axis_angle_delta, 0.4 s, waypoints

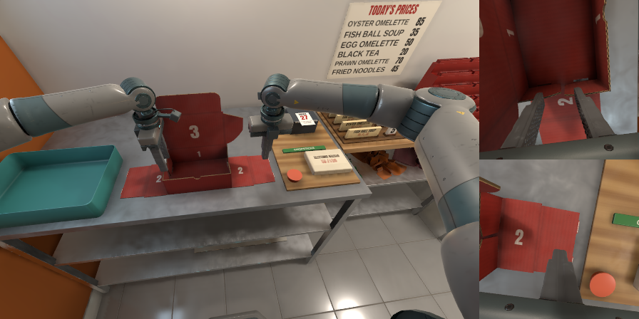R 641 -169 906, 8 0 -100, 1 -100 0, 0. L 655 188 905, 2 0 -100, -100 -1 -2, 50. Base. Head -7 46. Camera 135 -11 1425, 69 -9 -72, -13 -99 0

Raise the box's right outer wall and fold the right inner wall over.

right position: 1.0 -4.9 -6.7; rotation: 0.00 1.00 -0.09 4.7; gripper: 0.0
left position: -0.5 0.0 -1.2; rotation: 0.10 0.99 0.01 1.4; gripper: 5.0
base: 0.0 0.0 0.0
